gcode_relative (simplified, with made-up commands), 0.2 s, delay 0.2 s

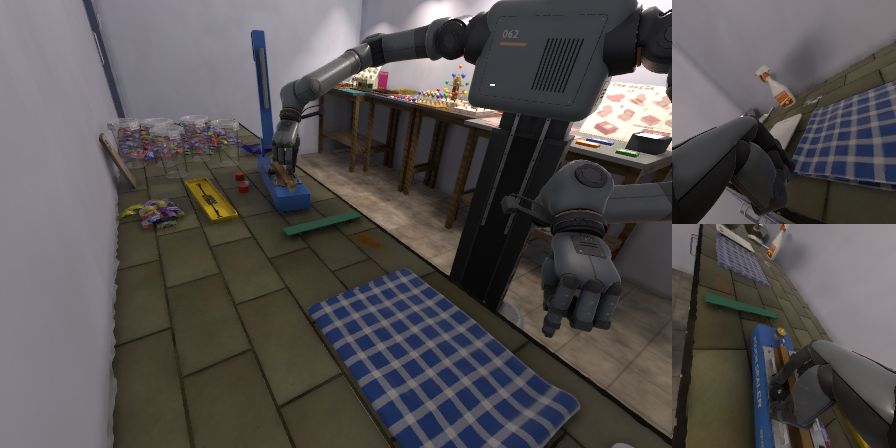R 478 -483 72, 0 1 -100, 87 50 1, 13, tips 17 25 124, 25 66 125, 6 44 74, -13 40 66. L 599 253 72, 31 15 -94, -85 -40 -34, 0, tips 24 -44 81, 24 -47 124, 6 -44 75, -13 -41 67. Base. Camera 1031 228 395, -64 -59 -50, -69 72 4

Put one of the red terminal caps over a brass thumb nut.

T1 G91 G1 X0.0 Y0.0 Z0.0 A0.0 B0.0 C0.0 S0.0
T1 M100 (thumb) 0.9 13.8 -4.2
T1 M100 (index) -1.2 -12.4 -5.3
T1 M100 (middle) 0.0 0.0 -2.0
T1 M100 (ring) 0.2 -0.1 -2.3
